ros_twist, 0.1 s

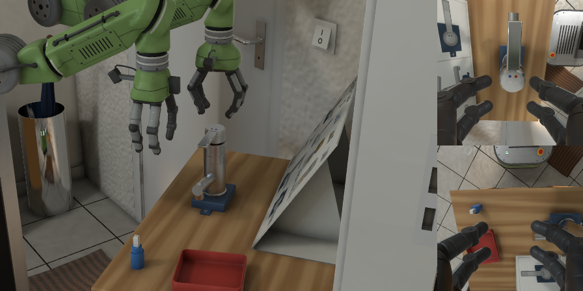R 445 -112 229, 0 0 -100, 0 100 0, 52, tips 18 -34 147, 18 34 147, -18 34 147, -18 -34 147. L 518 75 236, 0 0 -100, -100 0 0, 45, tips 18 31 147, 18 -30 147, -18 -30 147, -18 30 147. Camera 890 -1191 777, -25 87 -43, 96 29 2

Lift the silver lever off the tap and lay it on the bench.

right_twist: {linear: {x: 0.000, y: 0.000, z: 0.000}, angular: {x: 0.00, y: 0.00, z: 0.00}}
right_gripper: {position: 0.052}
right_thumb: {thumb_x: 0.000, thumb_y: 0.000, thumb_z: 0.000}
right_index: {index_x: 0.000, index_y: 0.000, index_z: 0.000}
right_middle: {middle_x: 0.000, middle_y: 0.000, middle_z: 0.000}
right_ring: {ring_x: 0.000, ring_y: 0.000, ring_z: 0.000}
left_twist: {linear: {x: -0.011, y: 0.005, z: -0.043}, angular: {x: 0.00, y: 0.00, z: 0.00}}
left_gripper: {position: 0.046}
left_thumb: {thumb_x: 0.000, thumb_y: 0.000, thumb_z: 0.000}
left_index: {index_x: 0.000, index_y: 0.000, index_z: 0.000}
left_middle: {middle_x: 0.000, middle_y: 0.000, middle_z: 0.000}
left_ring: {ring_x: 0.000, ring_y: 0.000, ring_z: 0.000}
